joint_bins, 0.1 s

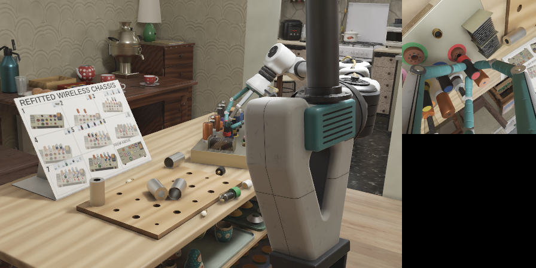R joints 102 71 -100 44 -51 79 99, 657 -574 122, 37 44 -82, 53 63 57, 19, tips 0 -13 198, 15 8 198, -16 8 198. Torso joints 249. Base. Camera -342 698 548, 64 -72 -28, -74 -67 3

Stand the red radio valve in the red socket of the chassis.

127 127 128 127 129 128 127 5 128 128 128 128 128 128 128 128 128 128 128 128 128
